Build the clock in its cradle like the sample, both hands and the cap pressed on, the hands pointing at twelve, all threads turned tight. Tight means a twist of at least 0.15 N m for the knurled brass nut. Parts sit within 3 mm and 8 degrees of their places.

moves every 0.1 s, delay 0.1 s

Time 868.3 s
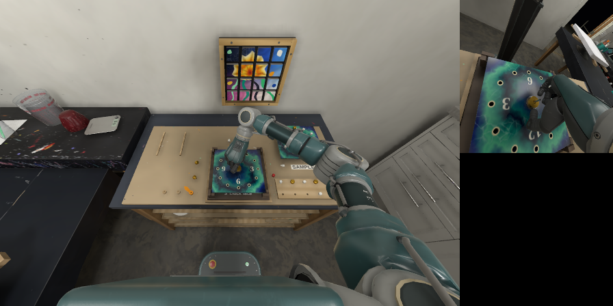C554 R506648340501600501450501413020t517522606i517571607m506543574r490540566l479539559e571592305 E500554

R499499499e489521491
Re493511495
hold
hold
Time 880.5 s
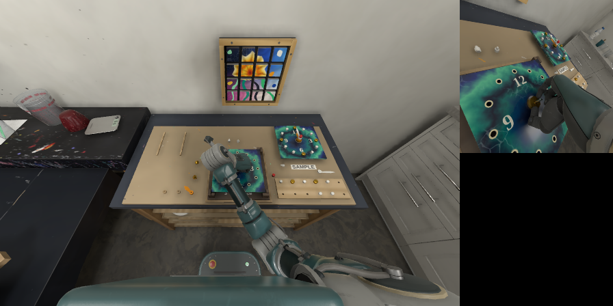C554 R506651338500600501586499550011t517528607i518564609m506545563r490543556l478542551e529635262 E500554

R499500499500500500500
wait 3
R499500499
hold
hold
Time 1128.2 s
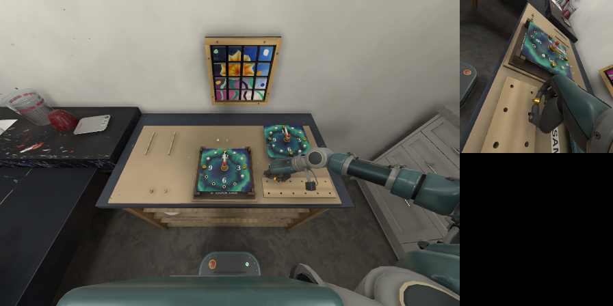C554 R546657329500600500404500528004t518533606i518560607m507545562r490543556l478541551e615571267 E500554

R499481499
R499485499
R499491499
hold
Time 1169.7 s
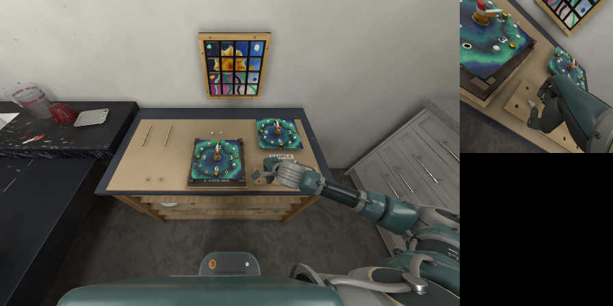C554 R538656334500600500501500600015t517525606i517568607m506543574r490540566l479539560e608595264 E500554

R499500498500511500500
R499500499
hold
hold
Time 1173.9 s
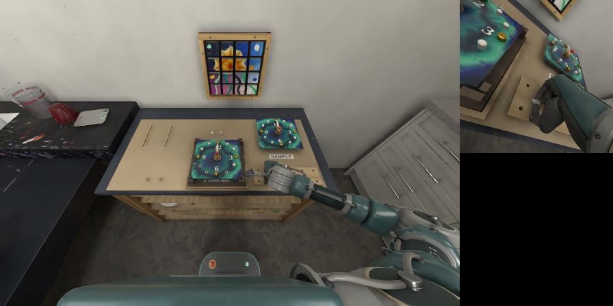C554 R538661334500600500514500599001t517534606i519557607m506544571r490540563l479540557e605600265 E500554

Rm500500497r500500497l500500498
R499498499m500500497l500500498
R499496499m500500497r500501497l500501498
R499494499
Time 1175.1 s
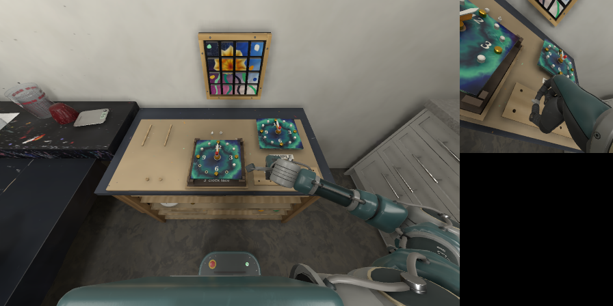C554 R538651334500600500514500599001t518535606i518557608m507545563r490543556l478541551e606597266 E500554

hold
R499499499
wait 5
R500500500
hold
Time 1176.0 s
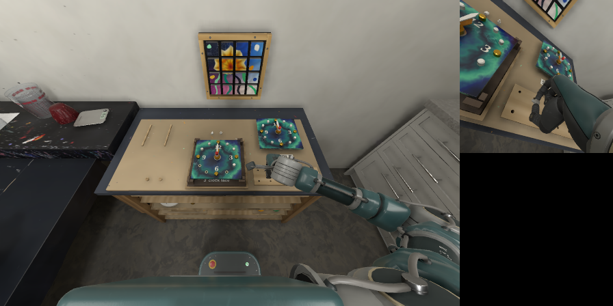C554 R538649334500600500514500599001t518535606i518557608m507545563r490543556l478541551e606596266 E500554

hold
hold
R498499499501496498500
R498498500502492495500
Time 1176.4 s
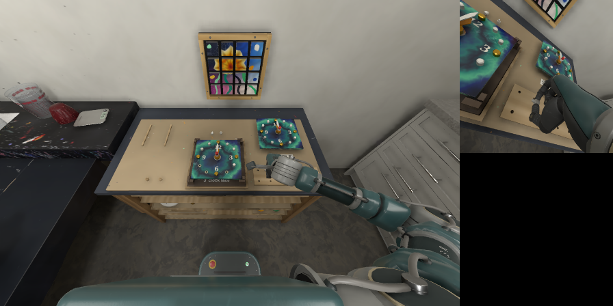C554 R538649334500600500514500599001t518535606i518557608m507545563r490543556l478541551e606596266 E500554

R498496501503489493500
R498496501504487492500
R498496501505485491500
R497496500505484491500
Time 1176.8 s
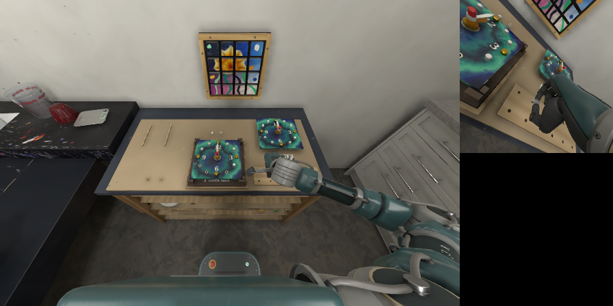C554 R538648335512599507494494600001t518535606i518557608m507545563r490543556l478541551e607594266 E500554

R497495501505483490500
R497495501505483490500
R498495501505484490500e505490501
R498496500504484490500
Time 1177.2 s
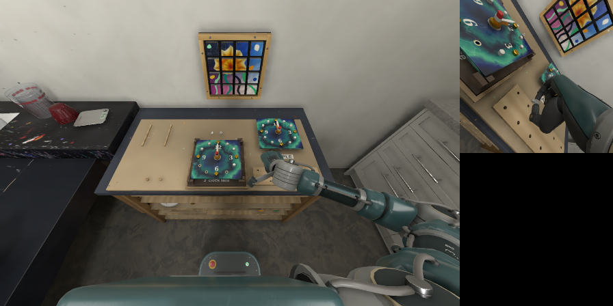C554 R538646336521596516473490596001t518535606i518557608m507545563r490543556l478541551e608593266 E500554

R498496501504484490500
R498496501505483491500
R498496500505483491500
R499496500505484490500
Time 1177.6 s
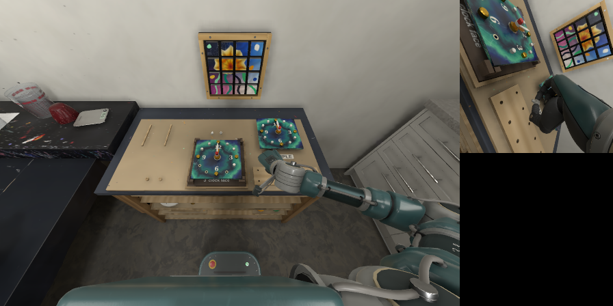C554 R538644337530591530447490584001t518535606i518557608m507545563r490543556l478541551e610588266 E500554

R498496501505484490500
R499496501505484490500
R499496500504484490500
R499496500504483490500
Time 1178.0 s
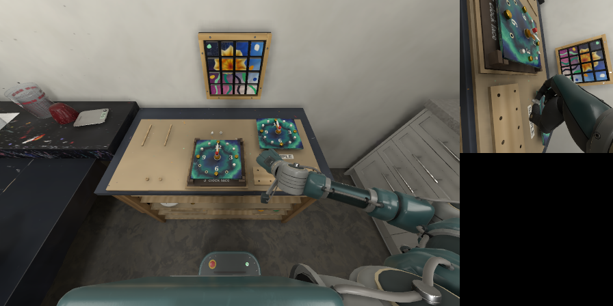C554 R538642338534584542430493571001t518535606i518557608m507545563r490543556l478541551e612586265 E500554

R498497500505483490500
R499498499506485490500t502507497
R499501496510490490500
R499503493514495490500
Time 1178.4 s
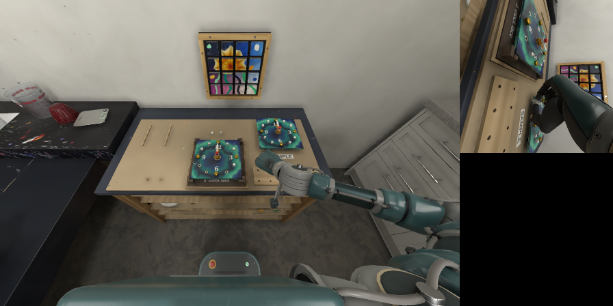C554 R538641339535574558415500553001t518534606i518557608m507545563r490543556l478541551e613584264 E500554

R498505490516498491500
R498506489517499491500e495515492
R498506490517499490500e495515493
R498506491518499490500e494516493
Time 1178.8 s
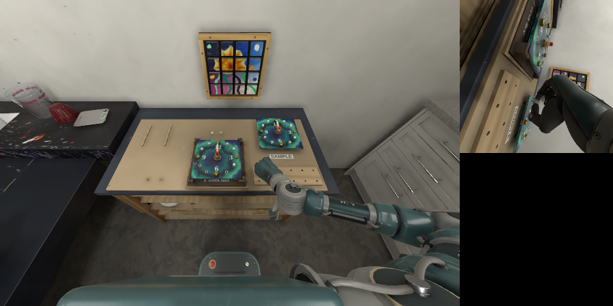C554 R537643336541556572414499551001t519534606i518557608m507545563r490543556l478541551e612588261 E500554

R499506491518499490500
R499507490518499490500
R499507491517499490500
R498506491517498490500
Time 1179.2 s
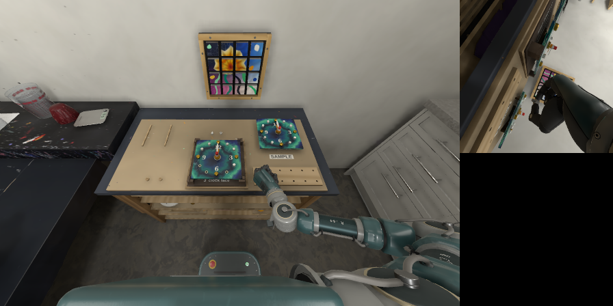C554 R538645333546531583413499549001t519534606i518557608m507545563r490543556l478541551e610595258 E500554

R499505492517498490500
R499506492515499491500
R499510494512500493500
R499513496509500495500
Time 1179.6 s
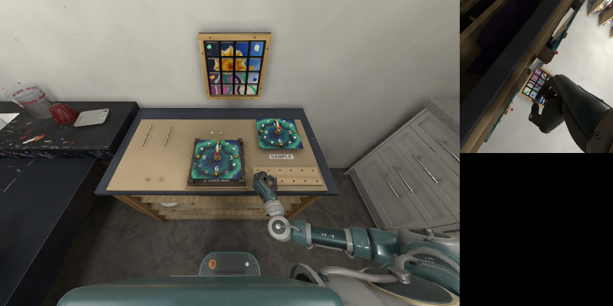C554 R537647330547504588412499547001t519534606i518557608m507545563r490543556l478541551e605603255 E500554

R499514497
R500513498
R499508499
hold
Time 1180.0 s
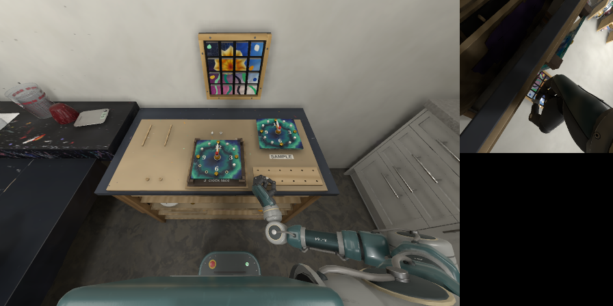C554 R537652329547499588412499547001t519534606i518557608m507545563r490543556l478541551e603606255 E500554

hold
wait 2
R500500499
R500502499
R499504499
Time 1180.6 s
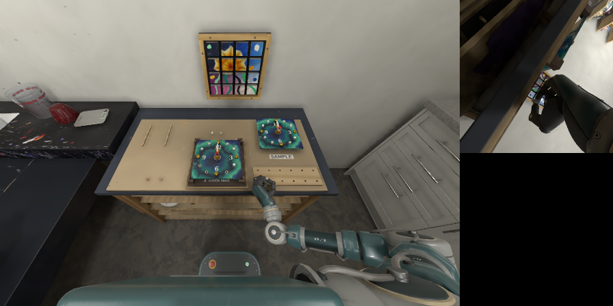C554 R538652329547499588412499547001t519534606i518557608m507545563r490543556l478541551e603606255 E500554

R499505499
R499505499
R499504500
R499503500
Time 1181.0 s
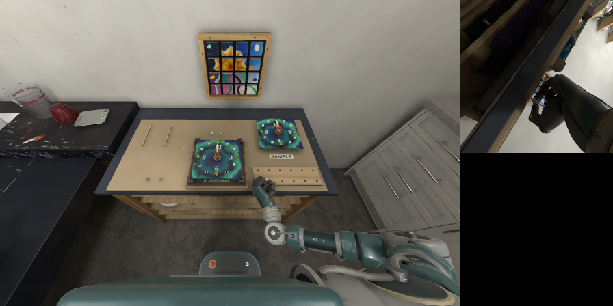C554 R537654329547499588412499547001t519534606i518557608m507545563r490543556l478541551e603607255 E500554

R499502499
R499502499
R499502499
R499502499e500499504
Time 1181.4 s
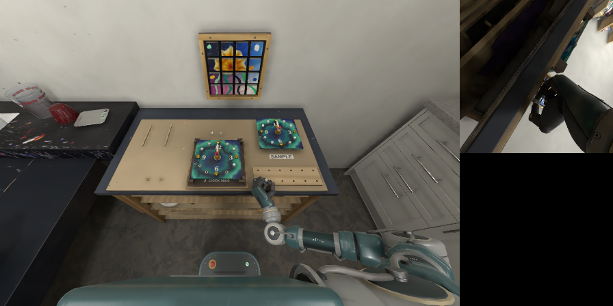C554 R537655329547499588412499547001t519534606i518557608m507545563r490543556l478541551e602608255 E500554

hold
R499501500
R499502499
hold
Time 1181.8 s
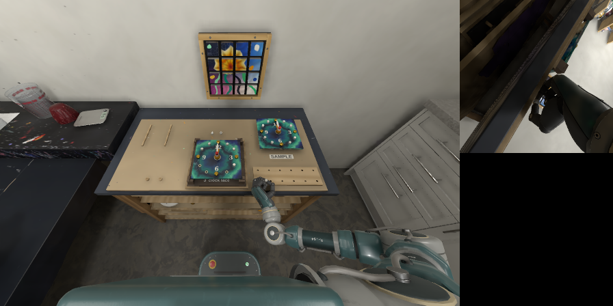C554 R537656329547499588412499547001t519534606i518557608m507545563r490543556l478541551e602608256 E500554

R499499499
hold
hold
hold
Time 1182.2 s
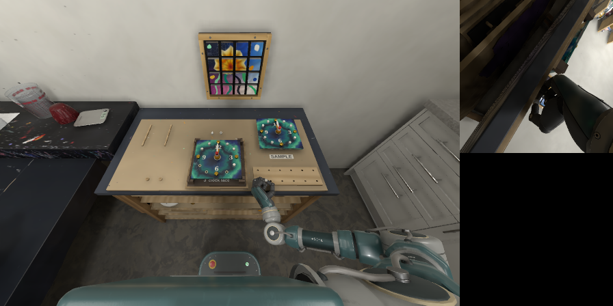C554 R537656329547499588412499547001t519534606i518557608m507545563r490543556l478541551e602608256 E500554

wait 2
Rt500505498i501495498
R500500499t500502499i500498499
Rt500499500i500501500
Rt500499500
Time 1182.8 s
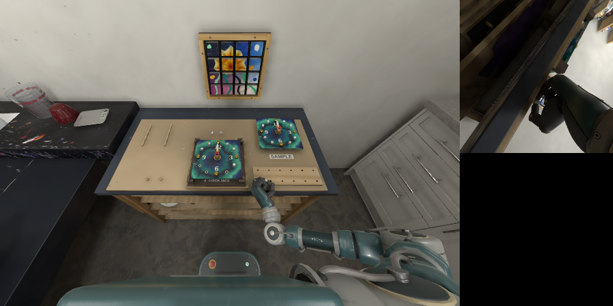C554 R537656329547499588412499547002t518534606i518557608m507545563r490543556l478541551e602608256 E500554

Rt500498500i500502499
Rt500497500
Rt500494500i499507500m500500502r500499501l500499501
Rt499493500i499508500m500499506r500499502l501498503
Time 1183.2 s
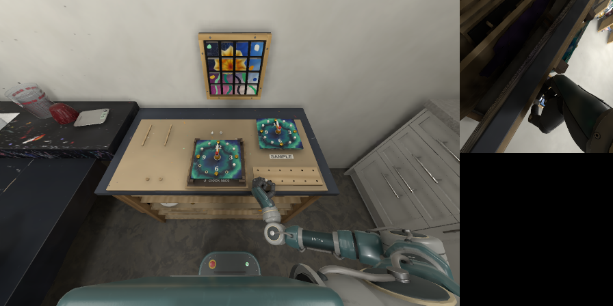C554 R538656329547499588412499547006t518531606i518560607m507545563r490543556l478541551e602608256 E500554

Rt499496500r500498506l501498505
Rm500500506r500499504
Rm500500506r500497504
Rr500498503l500500502
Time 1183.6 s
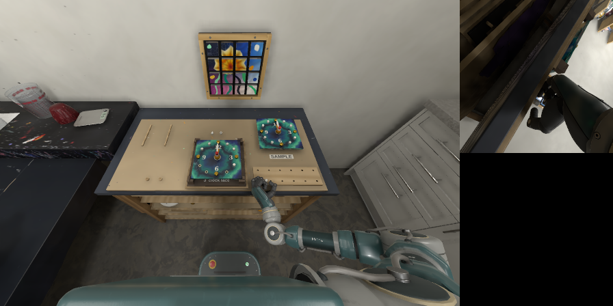C554 R538656329547499588412499547015t518526606i517567607m507544569r490541561l479539556e602608256 E500554

Rr500499503
Rl500500502
Rl500500502
Rr500501501
Rr500501501
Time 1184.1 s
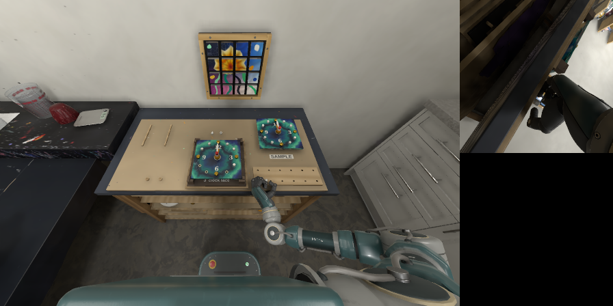C554 R538656329547499588412499547015t517526606i517568607m507544574r490539565l478539559e602608256 E500554

R499498499r500501501
R499497499
R499495499
R499493499
R499489500
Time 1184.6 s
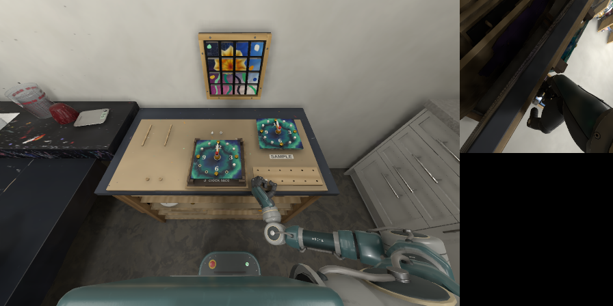C554 R538655329547499588412499547015t517526606i517568607m507544574r490540566l478539559e602607256 E500554

R499487499
R499485499
R499485499
R499487500
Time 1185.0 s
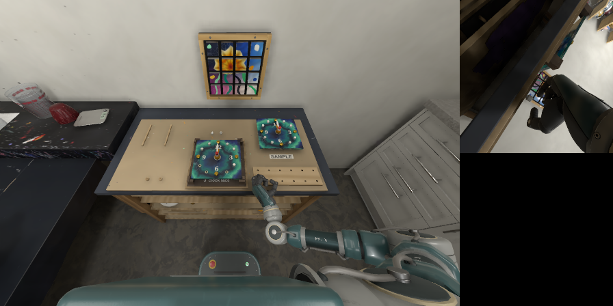C554 R537650329547499588412499547015t517526606i517568607m507544574r490540566l478539559e604605256 E500554

R499491500
R499495499
hold
hold
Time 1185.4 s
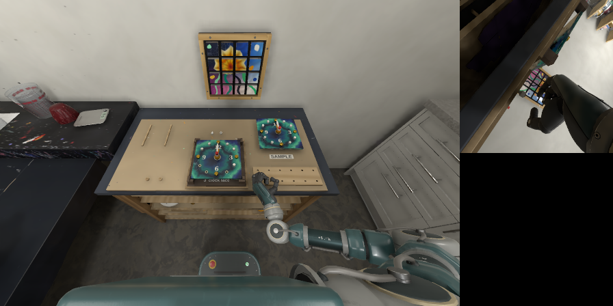C554 R537646329547499588412499547015t517526606i517568607m507544574r490540566l478539559e605604255 E500554

hold
R499497500497501502500
R498495502493503505500
R498492503490505507500
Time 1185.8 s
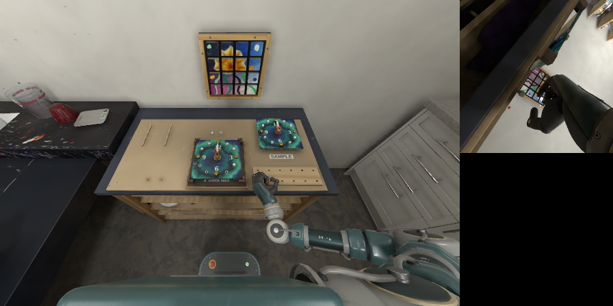C554 R538646330548503588412499548015t517526606i517568607m507544574r490540566l478539559e605604255 E500554

R498492503489506509500
R498490503487507510500
R498490504486507511500
R498489504486507511500
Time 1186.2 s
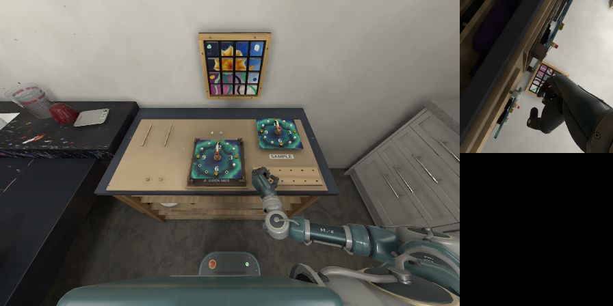C554 R537643331554527580418497557015t517526606i517568607m507544574r490540566l478539559e606602257 E500554

R499490505486507511500
R499490504485507511500e502490512
R499490505485508511500
R499490505485508511500
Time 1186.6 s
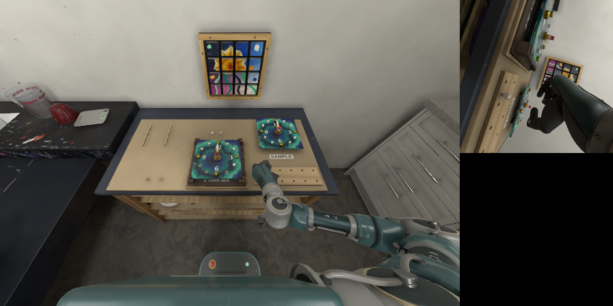C554 R537640333556551566425497566015t517526606i517568607m507544574r490540566l478539559e606599262 E500554

R499490505486508511500
R500492503487508512500
R499494501487508513500
R499496498489508513500
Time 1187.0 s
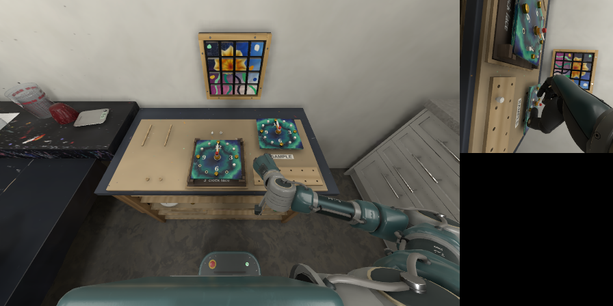C554 R537638334553569550432499573015t517526606i517568607m507544574r490540566l478539559e606597265 E500554

R499498496491509514500
R500500494492510515500
R499500494492510515500
R499500494492510515500
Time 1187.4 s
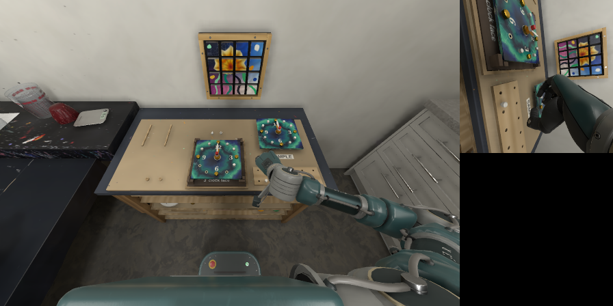C554 R537638332540586531444496583015t517526606i517568607m507544574r490540566l478539559e608595264 E500554

R500500495492509515500
R500500494491509515500
R500500494491510515500
R500501494492510515500
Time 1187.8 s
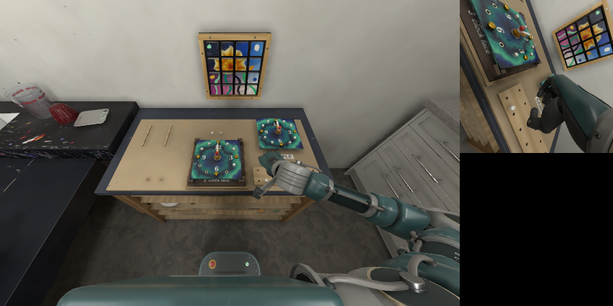C554 R537639329526595517455496589015t517526606i517568607m507544574r490540566l478539559e610593262 E500554

R500501495493509514500
R500501495493508513500
R500500496494507511500
R500500496495506509500
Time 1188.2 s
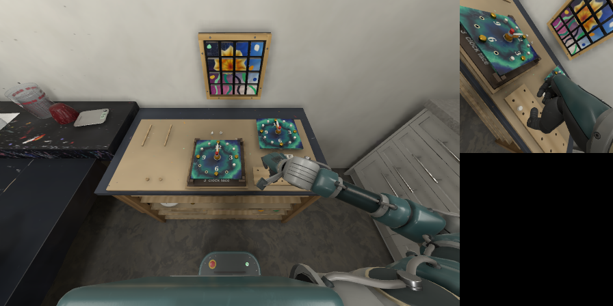C554 R536640327507600504469498595015t517526606i517568607m507544574r490540566l478539559e613589259 E500554

R500500497496504507500
R499500498
R498500499500501501500
hold
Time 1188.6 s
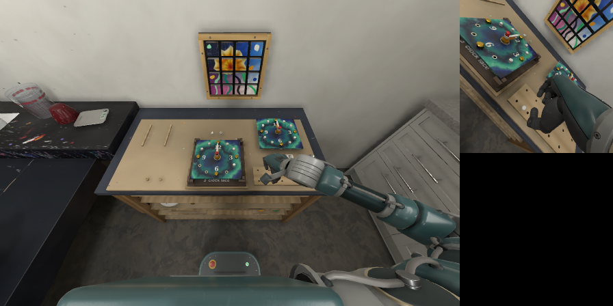C554 R536640326500600500473500596015t517526606i517568607m507544574r490540566l478539559e613588258 E500554

hold
Re502494501
Re504487505
Re505483507
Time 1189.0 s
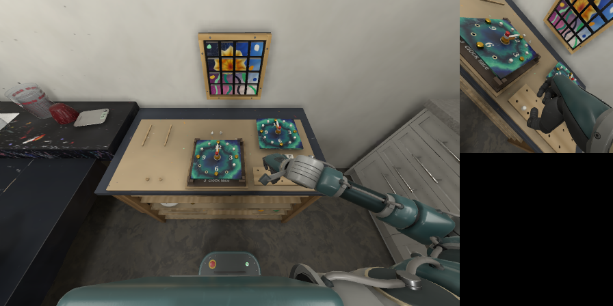C554 R536640326500600501473500596015t517526606i517568607m507544574r490540566l478539559e614586259 E500554

Re506481507
Re504481508
Re504482507
Re503483507
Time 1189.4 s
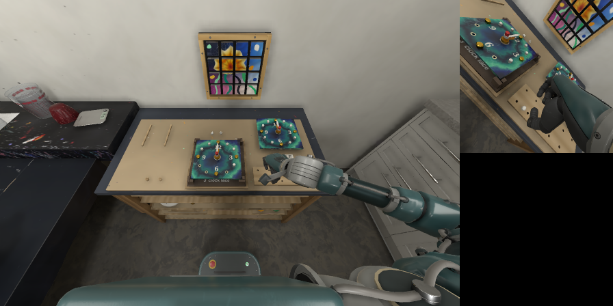C554 R536640326501600501473499596015t517526606i517568607m507544574r490540566l478539559e615581261 E500554

R499500498499500500500e503483507
Re502483507
Re502484506
Re501485506
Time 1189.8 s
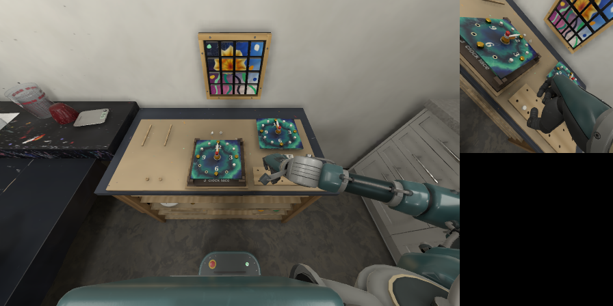C554 R536640326501600500473500596015t517526606i517568607m507544574r490540566l478539559e616574265 E500554

Re501487505
hold
hold
hold
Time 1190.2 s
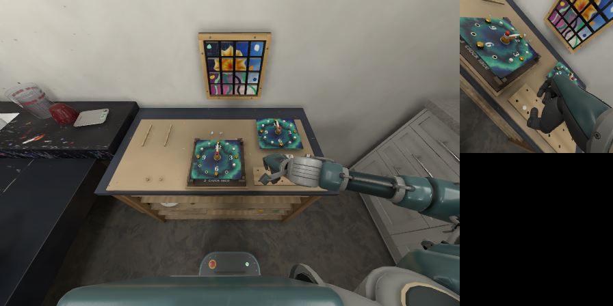C554 R536640326501600500473500596015t517526606i517568608m507544574r490540566l478539559e616570267 E500554

Ri500501501
Rt500498504i499504506m499500504
Rt500488513i500516515m499505522
Rt500475517i501529516m498527543
Rt498469512i506529509m499551544
Rt500475504i506518501m500550526
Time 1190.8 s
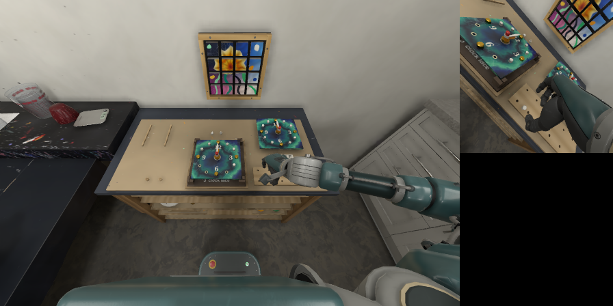C554 R536640326501600500473500596068t517501624i519599626m504570619r490540566l478539559e616570267 E500554

Rt498487499i505507499m503536507
Rm502517499
hold
Rt499502501i500497501m500498500
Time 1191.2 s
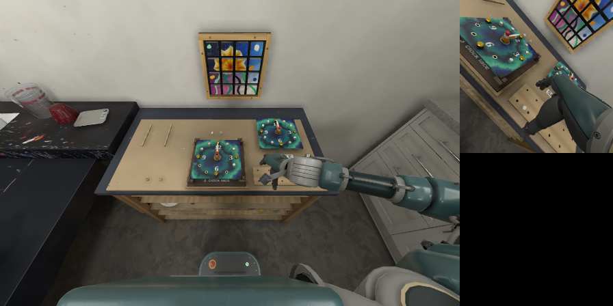C554 R536640326501600500473500596096t515488623i523605625m506605625r490540566l478539559e616570267 E500554

R499501499500501500500t500508501i500491501m500491500
R499502499500503500500t500511501i500489500m500488500
R499504500500503500500t500513501i500490500m500489500
R499504500501503500500i500491499m500488500
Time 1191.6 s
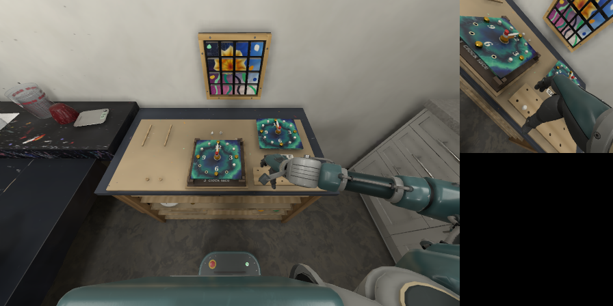C554 R536641326501600500476500597078t515499626i523592626m506594625r490540566l478539559e615571268 E500554

R499504500501504500500i500489500m500488500
R499504499500504500500t500503498i501489500m500488500
R499505499500504500500t500507499i501488500m500488500
R500506500500504500500t500510500i500488500m500488500
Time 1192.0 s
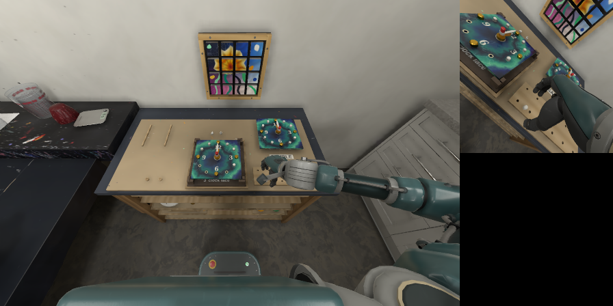C554 R536643326500600500480500598059t515506625i524580626m506580625r490540566l478539559e615572268 E500554

R500506500500505500500t500511500i500494500m500495500
R500506500500505500500t500511500i500494500m500495500
R499506499500505500500t500511500
R498505499500504500500t500501500
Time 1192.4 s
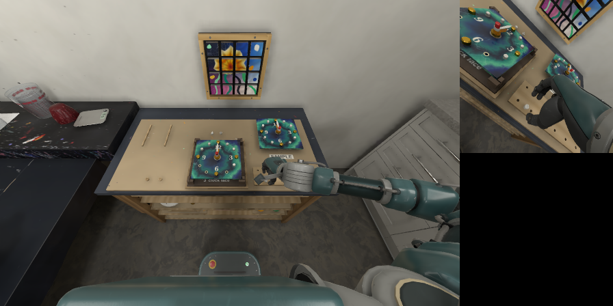C554 R537646327500600500488500599033t515521625i524569626m506570625r490540566l478539559e614574270 E500554

R499505500500504499500t500505499i499496499m500495499r500500498l501500499
R499505500500504499500t500503500i499500500m500499500r500500501l501500500
R499505499500504500500t500505499i500498499m500499499r499500500
R499504499500504500500t500501500i500502500m500502500r500500501l500500501
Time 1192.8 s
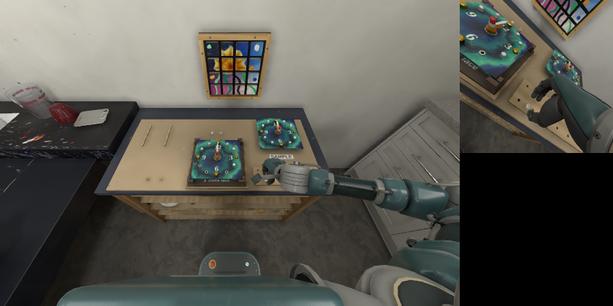C554 R537648327501600500493500600027t515525624i523567625m506567625r490540566l479539559e613576271 E500554

R500504500500503500500
R500504500500503500500
R500503499500503500500
R499502499
